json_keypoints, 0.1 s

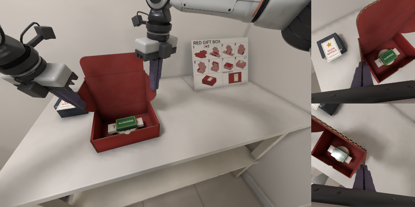R 528 -127 182, 9 5 -99, 42 -91 0, 2. L 515 136 160, 38 -16 -91, -38 -92 0, 2. Base. Head -16 39. Camera 152 -24 411, 75 -22 -63, -28 -96 0
{"right": {"points": [517.5, -132.5, 301.6, 523.9, -117.3, 182.2, 533.1, -136.9, 182.2]}, "left": {"points": [469.6, 155.1, 269.7, 510.7, 125.9, 160.2, 519.0, 146.0, 160.2]}, "base": [0.0, 0.0, 0.000], "head": [-0.281, 0.680]}

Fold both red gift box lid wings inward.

{"right": {"points": [508.6, -115.5, 300.4, 520.2, -102.7, 181.2, 523.7, -122.4, 181.1]}, "left": {"points": [459.2, 125.6, 268.2, 507.4, 108.7, 159.2, 510.1, 128.6, 159.1]}, "base": [0.0, 0.1, 0.000]}
